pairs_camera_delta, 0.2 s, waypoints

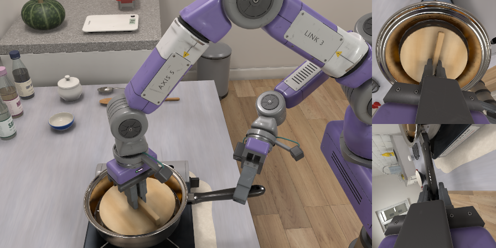R 120 159 809, -38 87 -32, 11 38 92, 25. L -109 166 813, 0 80 60, 76 -39 52, 11. Camera 766, 0 -80 -60

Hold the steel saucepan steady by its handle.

R: position x=+0 y=+0 z=+0 rotation rx=+0.2 ry=+0.1 rz=+0.0 grip=-3 | L: position x=+0 y=+0 z=+0 grip=+23
